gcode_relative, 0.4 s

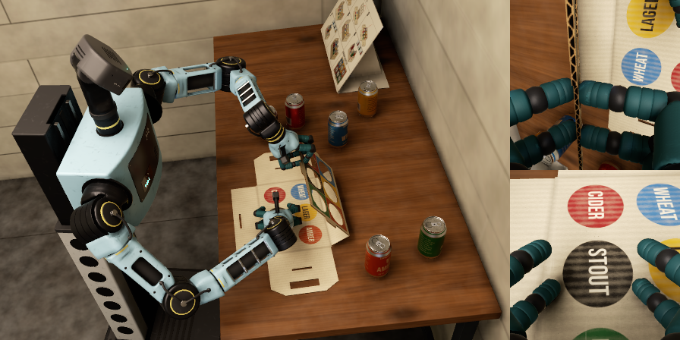R 433 73 26, -15 80 -58, 98 19 0, 64, tips 19 -40 124, 19 40 124, -19 40 123, -19 -38 123. L 508 152 162, 47 10 -88, -86 -19 -48, 0, tips 19 -4 105, 19 -19 108, -19 -19 108, -19 -5 103. Base. Camera 616 -998 1353, -15 68 -72, 99 11 -9

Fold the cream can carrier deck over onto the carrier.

T1 G91 G1 X0.4 Y-0.1 Z-0.2 A0.0 B0.0 C0.0 S64.0
T1 M100 (ring) 0.0 -1.4 1.3
T2 G91 G1 X-30.9 Y-6.2 Z-9.4 A0.6 B-3.2 C0.2 S0.2
